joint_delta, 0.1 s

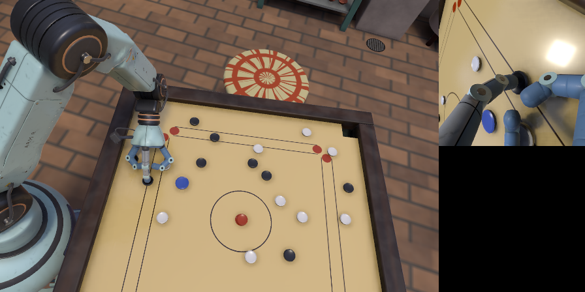R joints -40 27 119 -38 76 -9, 273 82 20, -15 -78 -61, 12 60 -79, 10, tips 0 0 147, 17 9 109, -16 10 108. Torso joints 61. Base. Camera 348 -272 800, 16 47 -87, 98 -18 8

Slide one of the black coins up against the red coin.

R508500503491490495501i500500500m500500501 B500500500
